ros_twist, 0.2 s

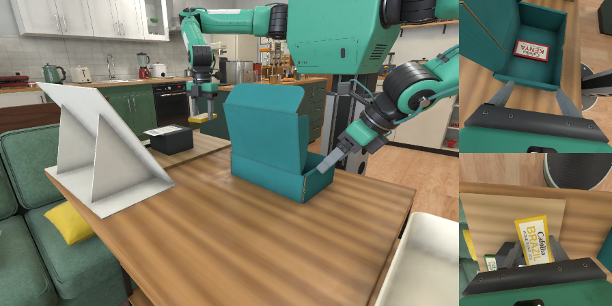R 474 -266 121, 2 -1 -100, -38 93 -1, 55. L 441 240 84, 7 -56 -82, -99 -12 0, 90. Base. Camera 957 505 303, -58 -74 -35, -78 62 -2

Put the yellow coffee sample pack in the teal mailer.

right_twist: {linear: {x: -0.021, y: 0.244, z: -0.002}, angular: {x: 0.01, y: 0.03, z: -0.26}}
right_gripper: {position: 0.046}
left_twist: {linear: {x: 0.000, y: 0.000, z: 0.000}, angular: {x: 0.00, y: 0.00, z: 0.00}}
left_gripper: {position: 0.090}
cmd_vel: {linear: {x: 0.000, y: 0.000}, angular: {z: 0.00}}
